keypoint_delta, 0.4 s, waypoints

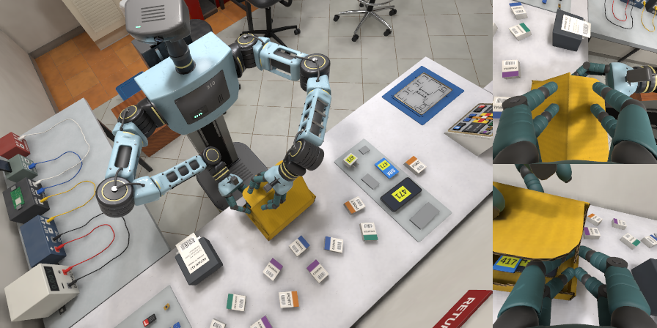R -107 850 243, 55 48 -68, -70 -17 -69, 1, tips 18 -7 130, 19 10 131, -19 6 132, -19 -7 131. L -54 762 256, -60 76 -23, -60 -25 76, 48, tips 19 32 131, 19 -32 131, -19 -32 131, -19 32 131. Base. Camera 962, -12 89 44, 99 13 0

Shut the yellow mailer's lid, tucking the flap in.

R500500500509503509492498492t500492500i500508500m500509500r500492500 L500500500501500500501500500i500499500m500500500r500500500
